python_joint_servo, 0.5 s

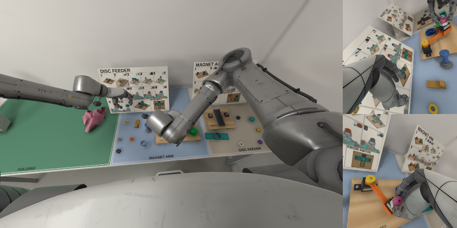R joints 79 24 -106 134 53 -109 172, 422 -35 122, 0 1 -100, 76 -64 0, 28, tips 15 28 134, 26 72 135, 6 72 135, -11 46 63. L joints 87 69 -128 113 38 -3 44, 576 239 132, 0 -1 -100, -51 86 -1, 41, tips 14 -22 134, 25 -79 136, 7 -80 135, -11 -43 71. Torso joints 808. Base. Head -5 57. Camera 126 -4 693, 54 -5 -84, -9 -100 0
right.servo_j([1.371, 0.417, -1.854, 2.346, 0.921, -1.910, 3.010])
right.gripper.move(0.028)
right.move_thumb(0.015, 0.028, 0.134)
right.move_index(0.026, 0.072, 0.135)
right.move_middle(0.006, 0.072, 0.135)
right.move_ring(-0.011, 0.046, 0.063)
left.servo_j([1.527, 1.198, -2.230, 1.979, 0.655, -0.044, 0.774])
left.gripper.move(0.041)
left.move_thumb(0.014, -0.022, 0.134)
left.move_index(0.025, -0.079, 0.136)
left.move_middle(0.007, -0.080, 0.135)
left.move_ring(-0.011, -0.043, 0.071)
torso.move(0.808)
base.move(0.000, 0.000, 0.000)
head.move(-0.087, 0.994)

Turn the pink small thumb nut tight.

right.servo_j([1.467, 0.543, -2.128, 2.441, 0.399, -1.586, 2.513])
right.move_ring(-0.011, 0.044, 0.070)
left.servo_j([1.525, 1.197, -2.228, 1.978, 0.655, -0.045, 0.774])
